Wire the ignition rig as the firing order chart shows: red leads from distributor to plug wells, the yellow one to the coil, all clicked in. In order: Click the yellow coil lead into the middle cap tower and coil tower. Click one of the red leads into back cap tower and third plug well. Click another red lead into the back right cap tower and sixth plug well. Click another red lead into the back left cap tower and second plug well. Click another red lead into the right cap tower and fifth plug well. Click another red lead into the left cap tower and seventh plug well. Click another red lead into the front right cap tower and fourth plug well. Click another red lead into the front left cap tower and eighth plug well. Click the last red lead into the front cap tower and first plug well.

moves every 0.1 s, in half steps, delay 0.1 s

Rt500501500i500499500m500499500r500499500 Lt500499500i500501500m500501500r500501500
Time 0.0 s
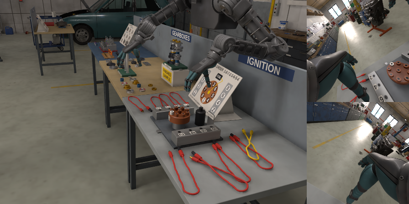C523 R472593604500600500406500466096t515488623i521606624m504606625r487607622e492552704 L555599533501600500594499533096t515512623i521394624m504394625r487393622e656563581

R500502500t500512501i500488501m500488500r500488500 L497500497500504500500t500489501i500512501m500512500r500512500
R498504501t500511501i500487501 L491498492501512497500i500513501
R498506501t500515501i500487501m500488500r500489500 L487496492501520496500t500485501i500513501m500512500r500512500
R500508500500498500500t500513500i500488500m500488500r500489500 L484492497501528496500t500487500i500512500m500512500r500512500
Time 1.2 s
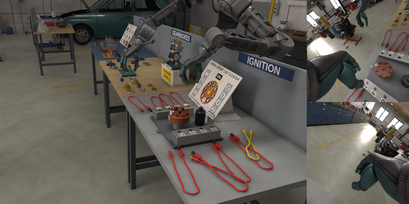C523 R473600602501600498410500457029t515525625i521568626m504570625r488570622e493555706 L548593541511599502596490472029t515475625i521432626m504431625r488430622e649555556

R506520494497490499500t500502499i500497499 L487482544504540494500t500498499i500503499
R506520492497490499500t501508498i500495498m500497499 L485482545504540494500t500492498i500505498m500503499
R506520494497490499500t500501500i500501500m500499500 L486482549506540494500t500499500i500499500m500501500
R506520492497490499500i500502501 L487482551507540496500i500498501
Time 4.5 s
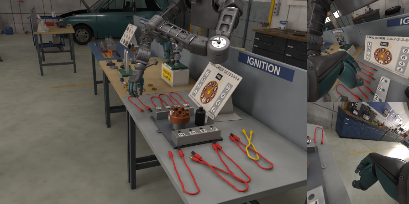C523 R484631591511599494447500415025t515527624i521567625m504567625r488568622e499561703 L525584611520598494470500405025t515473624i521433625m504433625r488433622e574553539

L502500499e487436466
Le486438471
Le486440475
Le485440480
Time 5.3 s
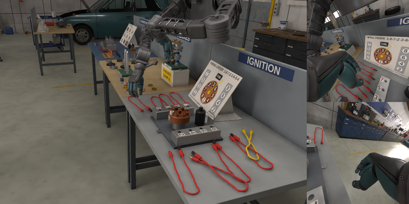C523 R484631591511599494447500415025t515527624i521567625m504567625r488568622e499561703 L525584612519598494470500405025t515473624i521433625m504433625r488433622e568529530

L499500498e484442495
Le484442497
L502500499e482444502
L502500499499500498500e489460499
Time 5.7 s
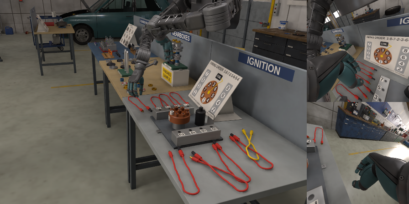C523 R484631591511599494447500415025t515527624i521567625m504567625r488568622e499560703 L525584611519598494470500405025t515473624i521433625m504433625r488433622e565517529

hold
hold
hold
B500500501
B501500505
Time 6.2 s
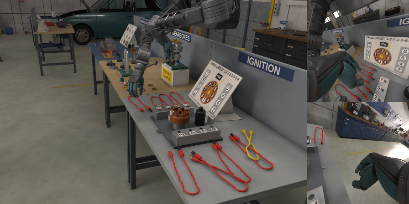C523 R484631591511599494447500415025t515527624i521567625m504567625r488568622e499560703 L526584611520598494470500405025t515473624i521433625m504433625r488433622e564515529

B501500511
B502500519
B503500526
B505500532
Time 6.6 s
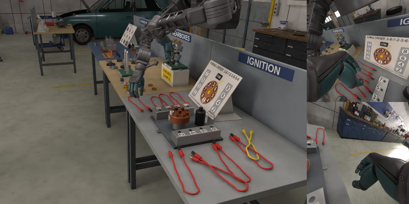C523 R486631587511599494450500413025t515527624i521567625m504567625r488568622e496560698 L527584609520598495473500404025t515473624i521433625m504433625r488433622e570515528

B505500538
B506499545
B507499551
B508499557
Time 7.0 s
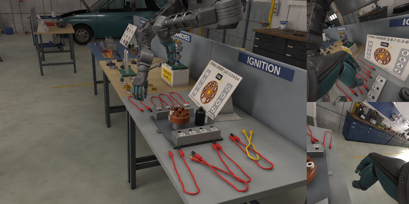C523 R495631573512599496462500408025t515527624i521567625m504567625r488568622e491560686 L532584601521598497486500401025t515473624i521433625m504433625r488433622e584515526

B509499562
B510498567
B511497571
B512496575
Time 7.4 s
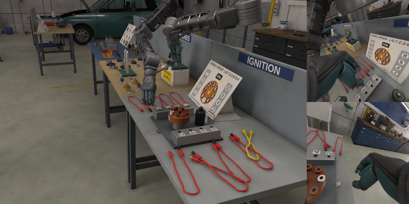C523 R509631556512599498480500402025t515527624i521567625m504567625r488568622e484560667 L541584590521598501505500400025t515473624i521433625m504433625r488433622e606515527

B513495579
B513494582
B513493585
L500500500500500500500 B514492588
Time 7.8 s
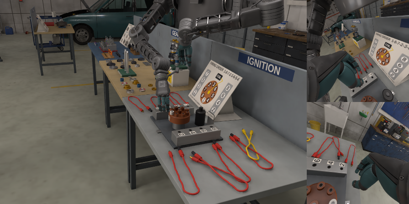C523 R526631542512599500499500400025t515527624i521567625m504567625r488568622e480560642 L551584582520598505524500403025t515473624i521433625m504433625r488433622e630515534

L500500500 B514491590
B513490591
B512489591
B512488591
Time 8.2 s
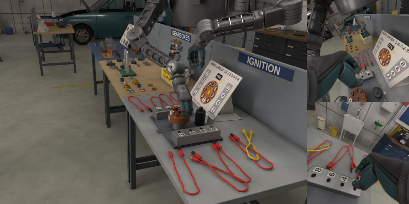C523 R551631531512599503524500403025t515527624i521567625m504567625r488568622e481560616 L565584576518598510548500412025t515473624i521433625m504433625r488433622e654515549

B512487591
B511487591
B509487590
B508487588
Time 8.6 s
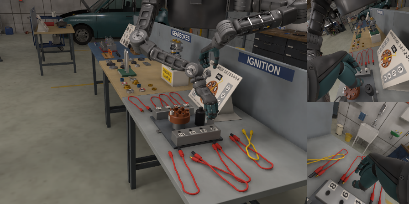C523 R578631528511599506548500412025t515527624i521567625m504567625r488568622e488560593 L580584574515598514569500427025t515473624i521433625m504433625r488433622e672515571

B507487585
B506487582
B504487579
B503488576
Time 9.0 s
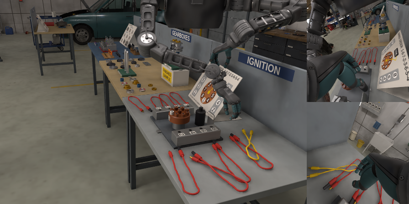C523 R605631534509599509570500428025t515527624i521567625m504567625r488568622e500560575 L595584579511598518585500448025t515473624i521433625m504433625r488433622e683515597

B503489571
B502490566
B501491562
B501492557
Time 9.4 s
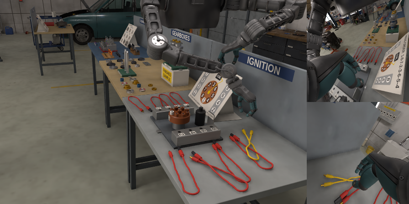C523 R621631542507599510581500441025t515527624i521567625m504567625r488568622e511560564 L603584585508598519593500463025t515473624i521433625m504433625r488433622e688515620

B501493551
B500494544
B499495538
B499496532
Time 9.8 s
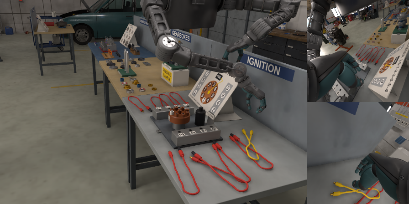C523 R633631551506599511588500453025t515527624i521567625m504567625r488568622e521560558 L609584592505598520597500476025t515473624i521433625m504433625r488433622e688515637

B500497526
B500498519
B500498512
hold
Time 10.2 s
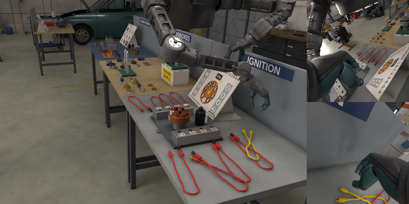C523 R638631557505599511591500459025t515527624i521567625m504567625r488568622e525560556 L612584595503598520599500483025t515473624i521433625m504433625r488433622e688515645

hold
hold
hold
hold
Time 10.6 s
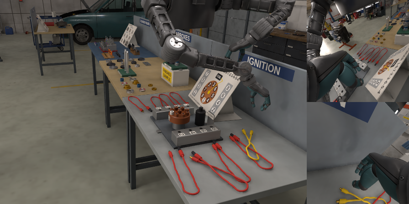C523 R638631557505599511591500459025t515527624i521567625m504567625r488568622e525560556 L612584595503598521599500483025t515473624i521433625m504433625r488433622e688515645

hold
R500510500e500510500 L500510500e500510500
R500524500e500524500 L500524500e500524500
R500542500e501540502 L500542500e500540500
R501554502e501548504 L500554500e499548498
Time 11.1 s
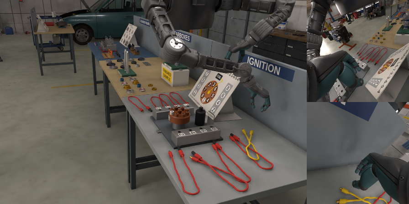C523 R638636557505599511591500459025t515527624i521567625m504567625r488568622e526565556 L612589595503598521599500483025t515473624i521433625m504433625r488433622e688519645

R500556500e501550504 L500556500e500552500
R500550500e501546502 L500550500e500548500
R499542498e500542500 L500542500e500542500
R500540500e499542498 L500538500e500540500
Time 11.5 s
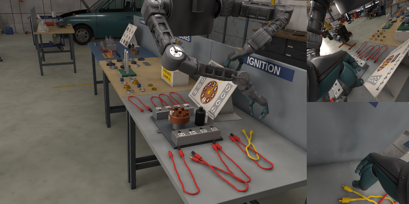C523 R639645557505599511591500459025t515527624i521567625m504567625r488568622e526574557 L612598595503598521599500484025t515473624i521433625m504433625r488433622e688529645

R500536500e497542497 L498536501e501540502
R500528500e496536495 L500528500e501536502
hold
hold
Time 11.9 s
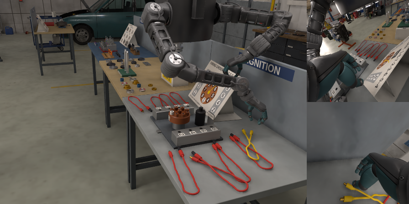C523 R638652557505599511591500459025t515527624i521567625m504567625r488568622e525581556 L612605595503598521599500483025t515473624i521433625m504433625r488433622e688536645

hold
hold
hold
R496518493 L496470495
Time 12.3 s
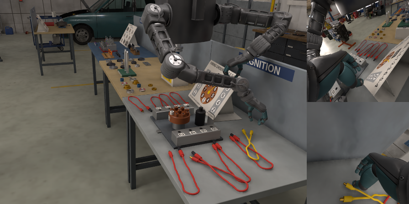C523 R639652557505599511591500459025t515527624i521567625m504567625r488568622e526581556 L612605595503598521599500483025t515473624i521433625m504433625r488433622e688536645

R493536485 L494444489
R491552484500502500500 L494446489
R494554489 L496470493
R497538497
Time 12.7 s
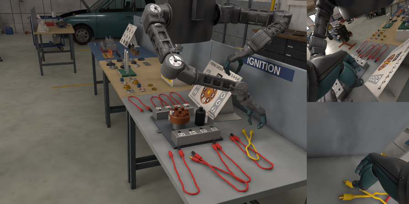C523 R637659554505599511591500459025t515527624i521567625m504567625r488568622e526583559 L611596594503598520599500484025t515473624i521433625m504433625r488433622e688533644

R499514498
L500500500
hold
hold
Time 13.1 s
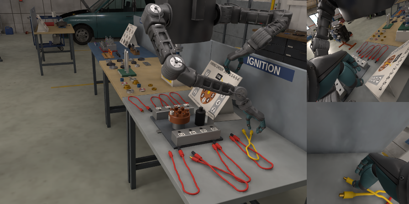C523 R637662554505599511591500459025t515527624i521567625m504567625r488568622e527584559 L611595593503598521599500483025t515473624i521433625m504433625r488433622e688533644

R499518503506496498500
R499534503511492494500
R499540503509494495500
R501534504
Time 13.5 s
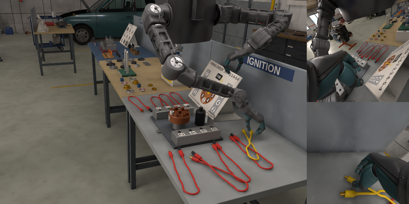C523 R637667554507598516592500462025t515527624i521567625m504567625r488568622e528584560 L611595594503598521599500483025t515473624i521433625m504433625r488433622e688533644

R504526505
R503518503
R497516503
Rm500503502
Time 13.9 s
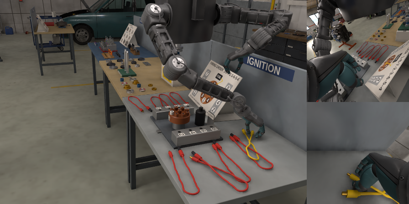C523 R638670555508598516592499462025t515526624i521567625m504564624r488565621e529585562 L611595593503598521599500483025t515473624i521433625m504433625r488433622e688533644

Rm500504502r500504501
Rt500501500m500505503
Rr500505502
R496516506t500505500i500495500m500499502r500498501
R496518506m500498502
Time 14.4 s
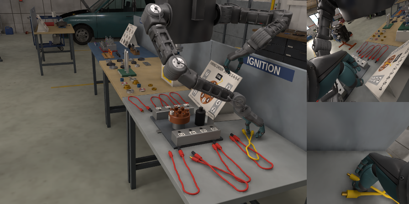C523 R638670555508598516592499462025t515526624i521567625m504564624r488566621e529585562 L611595593503598521599500483025t515473624i521433625m504433625r488433622e688533644

R494520506t500506500i500495500m500498501r500497501
R492520507t500506500i500495500m500497501r500496501
R492520507t500507500i500495500m500497501r500496500
R496520506t500508499i500495500m500497501r500495500
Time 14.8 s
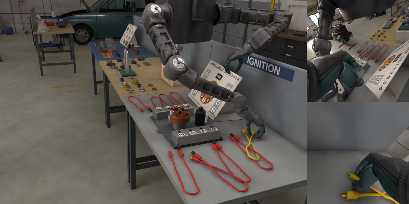C523 R639669554508598516592499462017t515529625i521560626m504560624r488562622e530585562 L611595593503598520599500483025t515473624i521433625m504433625r488433622e688533644

R497520503t500503499i500496500m500497501r500495500
R501520502i500499500m500497501r500496500
R501520502m500497501r500496500
Rm500497501r499496500
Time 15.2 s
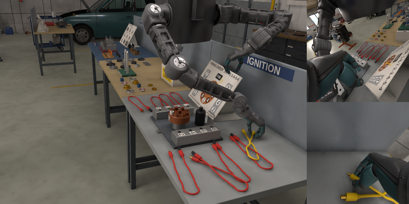C523 R640669554507598516592500462015t515526625i521557626m504555624r488556621e532584563 L611595593503598521599500483025t515473624i521433625m504433625r488433622e688533644

Rt500506499i500499499m500502501r499496500
Rt500510498i500496499m500502501
Rt500513497i500494498m500501500
R493520504
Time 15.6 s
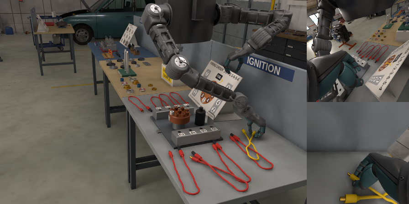C523 R640670554507598516593500462013t515527625i521556625m504554624r487551621e532584563 L611595593503598521599500483025t515473624i521433625m504433625r488433622e688533644

hold
Rt501514497i499495499
R493516504t501521494i499491497m500498499
R493514504t502527491i499488495m500496499
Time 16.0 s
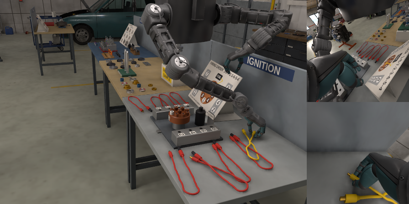C523 R640670554507598516593500462012t515528625i521555625m504554624r487551621e532584563 L611595593503598521599500483025t515473624i521433625m504433625r488433622e688533644

R493512504
Rt502526491i499487494m500495498r500499501
Ri499487495
hold
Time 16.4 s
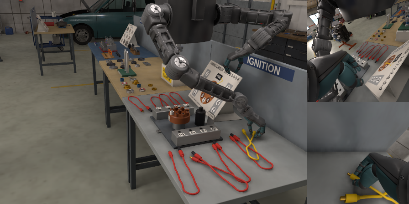C523 R640670554507598516593499462010t515530625i521555625m504554624r487550621e532584563 L611595593503598521599500483025t515473624i521433625m504433625r488433622e688533644

hold
hold
R493506504
R493498504
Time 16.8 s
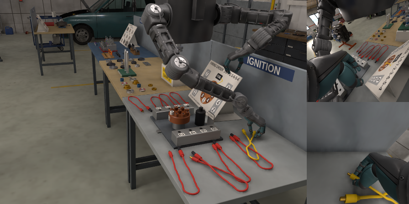C523 R640669554507598516593499462010t515530625i522556626m504554624r487550621e531584563 L611595593503598521599500483025t515473624i521433625m504433625r488433622e688533644

hold
R496498501
Rt501519494i499489496m500495498
R500500500
